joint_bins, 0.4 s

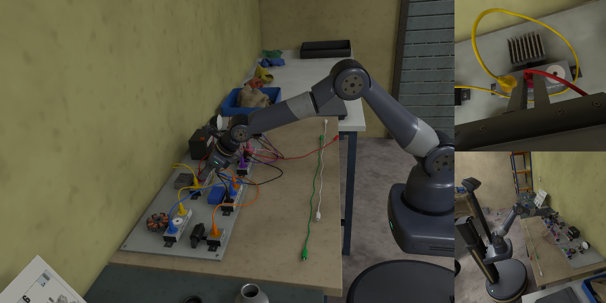R joints -9 51 56 -7 33 11, 777 98 50, 65 3 -76, 5 -100 0, 12. Torso joints 392. Base. Camera 372 1089 684, 26 -85 -46, -96 -24 -11

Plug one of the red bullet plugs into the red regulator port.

128 128 128 128 128 128 54 128 128 128 128
